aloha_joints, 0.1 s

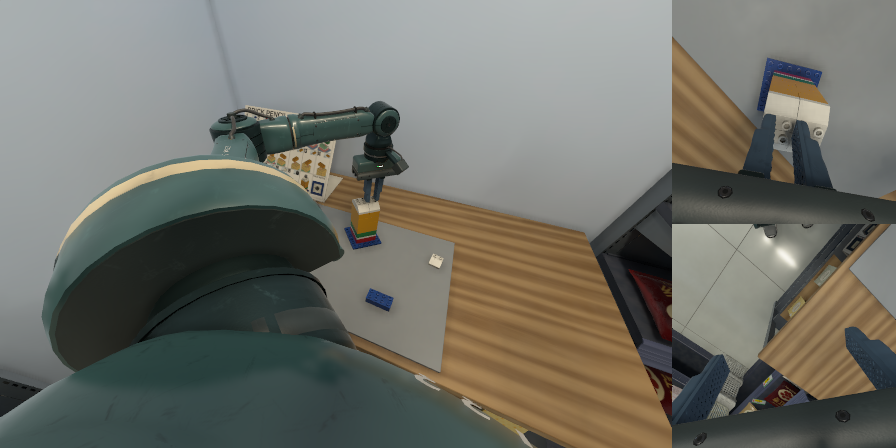R joints 112 35 -80 113 -63 103 -97, 347 -102 387, 0 0 -100, 0 100 0, 110. L joints 58 78 -57 92 84 -92 88, 422 483 176, -1 -1 -100, -97 24 1, 17. Torso joints 500. Base. Head 60 43. Camera 71 72 573, 36 63 -69, 87 -50 0
[1.011, 1.355, -1.003, 1.601, 1.467, -1.599, 1.542, 0.16, 1.961, 0.604, -1.390, 1.975, -1.106, 1.798, -1.686, 1.00, 0.500, 0.000, 0.000, 0.000, 1.050, 0.757]

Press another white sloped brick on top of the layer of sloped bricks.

[0.971, 1.472, -0.995, 1.714, 1.523, -1.564, 1.617, 0.35, 1.961, 0.604, -1.390, 1.976, -1.106, 1.797, -1.685, 1.00, 0.500, 0.000, 0.000, 0.000, 1.048, 0.757]
